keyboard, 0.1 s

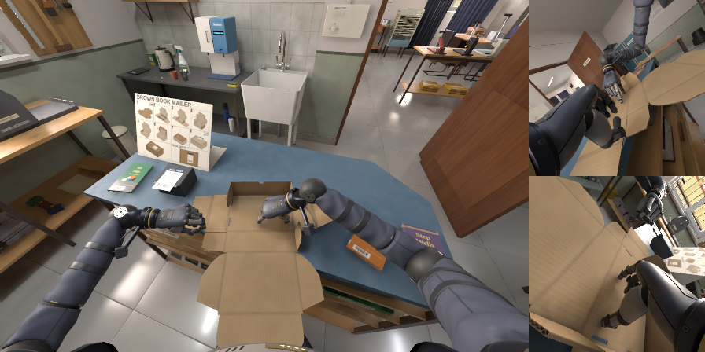R 28 573 327, -1 99 15, -100 -1 -1, 58, tips 13 -5 124, 14 94 125, 6 44 70, -10 41 62, -21 39 56. L -204 540 277, 62 78 6, -78 62 -7, 0, tips 18 -36 104, 19 -58 105, 6 -43 72, -10 -41 64, -21 -39 58. Base. Head 0 46. Camera 589, 0 72 70, 100 0 0

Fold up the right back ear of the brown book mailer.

R> x15 thumb 0 -1 0 ring 0 0 1 L> a1 f2 s2 z10
